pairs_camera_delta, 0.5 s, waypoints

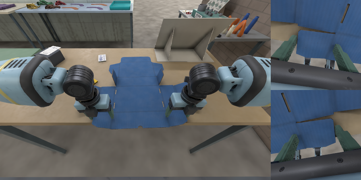R 184 105 452, -5 66 75, 100 1 6, 80. L -146 112 447, 5 66 75, 100 -5 -2, 80. Base. Head 0 49. Camera 1257, 0 -66 -75

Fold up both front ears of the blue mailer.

R: position x=-19 y=-18 z=-20 rotation rx=-0.1 ry=-8.0 rz=+7.1 | L: position x=+19 y=-19 z=-20 rotation rx=+0.2 ry=+8.1 rz=-6.8 | base forward=+0 left=+0 turn_left=+0.0 | head pan=+0.0 tilt=-0.1
